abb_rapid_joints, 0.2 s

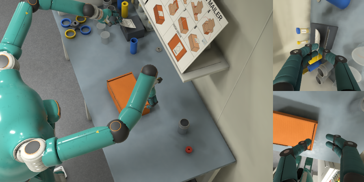R joints 107 39 -78 60 99 -93 119, 590 -108 168, 0 -1 -100, 26 -97 1, 39, tips 0 -28 145, 12 28 147, -12 28 147. L joints 110 77 -121 80 -101 19 -132, 690 446 139, 75 3 -66, -66 -4 -75, 0, tips 0 7 145, 12 -7 146, -12 -8 147. Torso joints 466. Base. Camera 117 -855 1662, 26 46 -85, 90 -43 4
T_ROB_R: MoveAbsJ [107.1,38.5,-78.4,60.3,99.4,-92.9,119.3], vmax, fine, tool0;
T_ROB_R: g_MoveTo 38.9;
T_ROB_R: Set_thumb [0.0,-28.3,145.1];
T_ROB_R: Set_index [11.5,27.7,146.5];
T_ROB_R: Set_middle [-11.5,27.7,146.7];
T_ROB_L: MoveAbsJ [110.4,77.0,-121.1,79.7,-101.4,18.8,-132.4], vmax, fine, tool0;
T_ROB_L: g_MoveTo 0.0;
T_ROB_L: Set_thumb [0.0,7.3,145.4];
T_ROB_L: Set_index [11.5,-7.2,146.3];
T_ROB_L: Set_middle [-11.5,-7.7,147.0];
Set_torso [466.2];
Set_base [0.0,0.0,0.0];

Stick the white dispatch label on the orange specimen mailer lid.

T_ROB_R: MoveAbsJ [107.0,38.5,-78.5,60.3,99.5,-92.9,119.3], vmax, fine, tool0;
T_ROB_R: g_MoveTo 39.5;
T_ROB_R: Set_thumb [0.0,-28.6,145.2];
T_ROB_R: Set_index [11.5,28.1,146.6];
T_ROB_R: Set_middle [-11.5,28.0,146.8];
T_ROB_L: MoveAbsJ [114.9,80.2,-120.2,82.7,-97.6,23.4,-137.0], vmax, fine, tool0;
T_ROB_L: g_MoveTo 0.2;
T_ROB_L: Set_thumb [0.0,4.3,142.4];
T_ROB_L: Set_index [11.5,-6.1,145.2];
T_ROB_L: Set_middle [-11.5,-4.7,145.0];
Set_base [0.0,-0.1,0.0];
